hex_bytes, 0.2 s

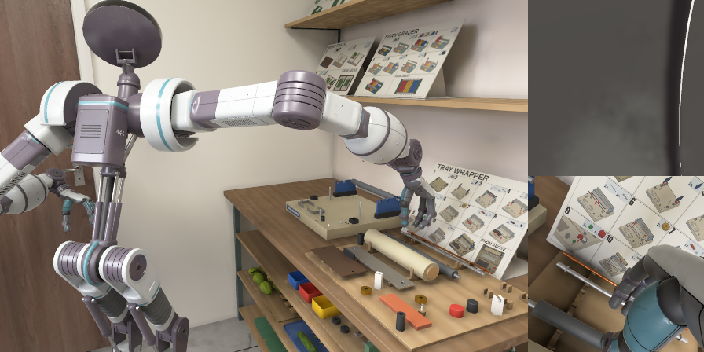R 480 455 1174, -18 98 -7, 92 19 35, 34, tips 21 31 153, 30 85 155, 6 85 154. L -773 553 1470, 17 89 -43, -98 19 2, 93, tips 21 -1 153, 30 -115 154, 6 -115 154. Base. Camera 1397, -1 24 97, 100 2 0

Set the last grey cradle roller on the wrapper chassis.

6937AC8EF8208127F9B6580080080080080080080080080080080080080080080037E800800800800800800800800800800800800
